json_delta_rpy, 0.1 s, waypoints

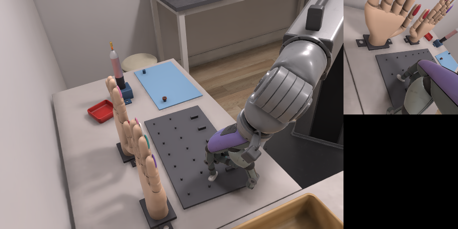R 748 -120 827, 2 17 -99, -9 -98 -17, 43, tips 15 5 121, 15 90 121, 6 36 87, -8 32 78, -19 33 70. Base. Camera 1126 35 1312, -64 -47 -61, -52 85 -11

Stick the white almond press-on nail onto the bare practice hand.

{"arm": {"position": {"x": -7.9, "y": 8.2, "z": -1.0}, "rotation": {"roll": -0.1, "pitch": 0.4, "yaw": 0.5}, "grip": 0.45, "thumb": {"thumb_x": 0.0, "thumb_y": -0.1, "thumb_z": 0.0}, "index": {"index_x": -0.1, "index_y": -0.5, "index_z": 0.5}, "middle": {"middle_x": 0.0, "middle_y": 0.0, "middle_z": 0.1}, "ring": {"ring_x": 0.0, "ring_y": -0.1, "ring_z": -0.2}, "little": {"little_x": 0.3, "little_y": 0.2, "little_z": 0.4}}, "base": {"forward": -0.4, "left": 0.3, "turn_left": 0.0}}
